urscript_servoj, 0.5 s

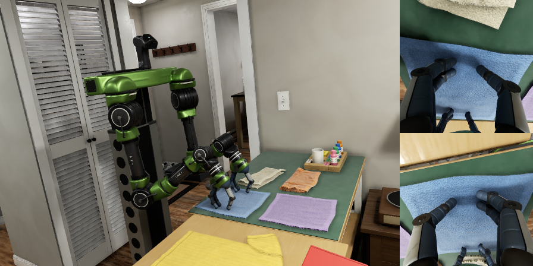R joints -22 -3 130 -17 -90 -159, 445 -107 840, 0 0 -100, -100 8 0, 36, tips 0 -27 146, 12 26 147, -12 26 147. L joints -27 1 126 -16 -90 -160, 456 65 843, 0 0 -100, 100 -3 0, 36, tips 0 27 146, 12 -26 147, -12 -26 147. Torso joints 516. Base. Camera 1072 -1150 1437, -54 81 -22, 84 53 -12
servoj([-0.3876, -0.0442, 2.2688, -0.2942, -1.5771, -2.7769]) # right
rq_move(183) # right
set_thumb([0.000, -0.027, 0.146]) # right
set_index([0.012, 0.026, 0.147]) # right
set_middle([-0.012, 0.026, 0.147]) # right
servoj([-0.4709, 0.0207, 2.2076, -0.2823, -1.5757, -2.7939]) # left
rq_move(182) # left
set_thumb([0.000, 0.027, 0.146]) # left
set_index([0.012, -0.026, 0.147]) # left
set_middle([-0.012, -0.026, 0.147]) # left
set_torso([0.516])
set_base([0.000, 0.000, 0.0000])

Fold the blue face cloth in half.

servoj([-0.3883, -0.0479, 2.2627, -0.2946, -1.5668, -2.7731]) # right
servoj([-0.4683, 0.0194, 2.2039, -0.2805, -1.5699, -2.7944]) # left
